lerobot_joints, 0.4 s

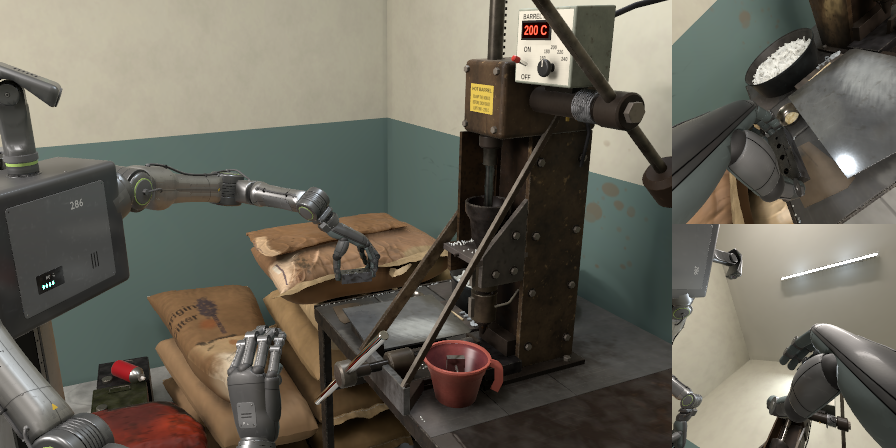R joints 41 6 53 145 -97 -102, 644 -45 266, -10 98 18, -25 -20 95, 56, tips 18 19 148, 24 93 149, 5 93 149, -15 93 145, -32 95 130. L joints -4 77 107 46 -68 58, 516 684 122, 0 -1 -100, -80 -60 0, 85, tips 19 -6 148, 24 -109 149, 4 -110 149, -15 -103 145, -32 -105 130. Torso joints 651. Camera 1165 -909 817, -39 87 -30, 92 40 -3
{"right_j1.pos": 40.8, "right_j2.pos": 6.2, "right_j3.pos": 52.6, "right_j4.pos": 145.3, "right_j5.pos": -97.0, "right_j6.pos": -102.4, "right_grip.pos": 49, "right_thumb_x.pos": 18.2, "right_thumb_y.pos": 18.6, "right_thumb_z.pos": 147.8, "right_index_x.pos": 24.5, "right_index_y.pos": 92.6, "right_index_z.pos": 149.1, "right_middle_x.pos": 4.7, "right_middle_y.pos": 92.7, "right_middle_z.pos": 149.0, "right_ring_x.pos": -15.4, "right_ring_y.pos": 92.8, "right_ring_z.pos": 144.6, "right_little_x.pos": -32.1, "right_little_y.pos": 95.4, "right_little_z.pos": 129.5, "left_j1.pos": -3.8, "left_j2.pos": 76.8, "left_j3.pos": 106.6, "left_j4.pos": 45.9, "left_j5.pos": -68.1, "left_j6.pos": 58.4, "left_grip.pos": 75, "left_thumb_x.pos": 18.7, "left_thumb_y.pos": -6.2, "left_thumb_z.pos": 148.2, "left_index_x.pos": 24.3, "left_index_y.pos": -109.2, "left_index_z.pos": 149.4, "left_middle_x.pos": 4.2, "left_middle_y.pos": -109.6, "left_middle_z.pos": 149.0, "left_ring_x.pos": -14.7, "left_ring_y.pos": -103.5, "left_ring_z.pos": 144.7, "left_little_x.pos": -32.5, "left_little_y.pos": -104.5, "left_little_z.pos": 130.5, "t1.pos": 650.9}

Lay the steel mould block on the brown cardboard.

{"right_j1.pos": 40.8, "right_j2.pos": 6.2, "right_j3.pos": 52.7, "right_j4.pos": 145.3, "right_j5.pos": -97.1, "right_j6.pos": -102.4, "right_grip.pos": 49, "right_thumb_x.pos": 18.2, "right_thumb_y.pos": 18.8, "right_thumb_z.pos": 147.8, "right_index_x.pos": 24.4, "right_index_y.pos": 93.0, "right_index_z.pos": 149.1, "right_middle_x.pos": 4.7, "right_middle_y.pos": 92.8, "right_middle_z.pos": 149.0, "right_ring_x.pos": -15.4, "right_ring_y.pos": 93.0, "right_ring_z.pos": 144.6, "right_little_x.pos": -32.2, "right_little_y.pos": 95.6, "right_little_z.pos": 129.5, "left_j1.pos": -3.7, "left_j2.pos": 70.3, "left_j3.pos": 104.6, "left_j4.pos": 40.2, "left_j5.pos": -68.2, "left_j6.pos": 55.6, "left_grip.pos": 62, "left_thumb_x.pos": 21.0, "left_thumb_y.pos": -54.1, "left_thumb_z.pos": 139.2, "left_index_x.pos": 24.0, "left_index_y.pos": -81.6, "left_index_z.pos": 148.3, "left_middle_x.pos": 4.7, "left_middle_y.pos": -92.0, "left_middle_z.pos": 147.0, "left_ring_x.pos": -14.7, "left_ring_y.pos": -103.3, "left_ring_z.pos": 144.7, "left_little_x.pos": -32.6, "left_little_y.pos": -105.9, "left_little_z.pos": 130.3, "t1.pos": 651.3}
